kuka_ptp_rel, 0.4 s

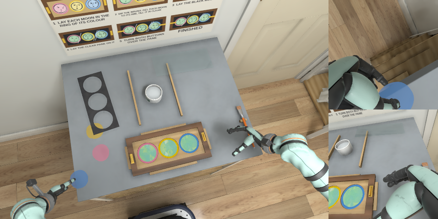R joints -2 67 1 123 96 -66 86, 397 -286 144, -5 77 -63, 88 -27 -39, 81, tips 13 -10 103, 18 89 104, 3 90 105. L joints 4 13 22 108 79 -117 139, 414 311 8, 42 -80 -42, -1 -47 88, 17, tips 13 -18 105, 13 -59 105, 5 -37 63. Torso joints 268. Base. Camera 270 50 980, 33 -14 -93, -24 -97 6

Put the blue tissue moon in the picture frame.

L: PTP_REL {A1 0.03, A2 0.03, A3 0.03, A4 -0.10, A5 0.00, A6 0.04, A7 -0.08}
L: GRIP(6.2)
L: SET_thumb({thumb_x 0.4, thumb_y -5.4, thumb_z 0.1})
L: SET_index({index_x 0.4, index_y 5.8, index_z 0.1})
